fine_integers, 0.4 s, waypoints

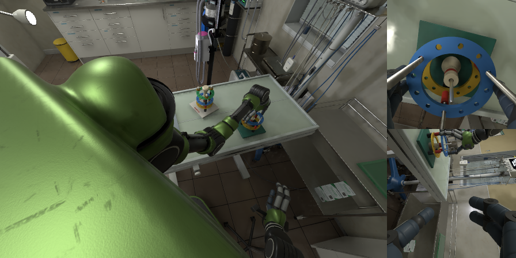R 408 -72 197, 90 40 -17, 16 7 99, 49, tips 0 -34 145, 12 33 146, -12 33 146. L 722 256 112, 1 2 -100, 97 -25 1, 117, tips 0 68 146, 12 -66 147, -12 -66 147. Base. Head 52 57. Camera 77 56 812, 34 43 -84, 79 -62 0
40804,-7217,19730,10804,16625,14043,4930,0,-3357,14517,1152,3284,14641,-1151,3284,14641,72209,25571,11185,-24814,-19135,-302,11688,0,6757,14577,1151,-6647,14676,-1152,-6636,14689,0,0,0,9065,9873

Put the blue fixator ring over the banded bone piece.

40768,-7172,19748,10802,16624,14044,4931,0,-3392,14557,1152,3215,14658,-1151,3215,14658,72243,25580,9862,-24850,-19166,-215,10246,0,4262,14926,1152,-4527,14965,-1152,-4613,14978,-1,-6,3,9056,9875
